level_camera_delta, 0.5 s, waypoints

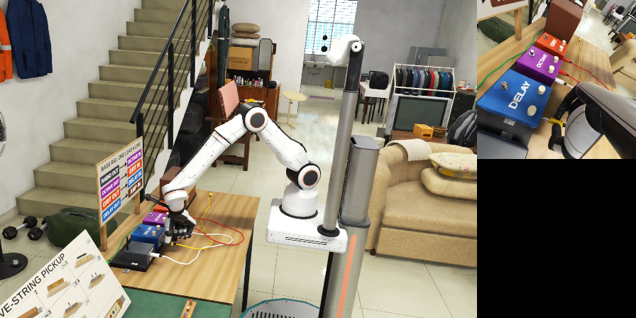R -233 874 1367, -18 96 -21, 29 26 92, 0, tips 22 50 155, 26 79 157, 9 64 89, -15 61 79, -31 60 72. Base. Camera 910, 2 33 95, 100 -6 0

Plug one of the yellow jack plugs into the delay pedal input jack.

R493499501500499500499t502519491i504481488m500500500r501500499l501500500 B500500500
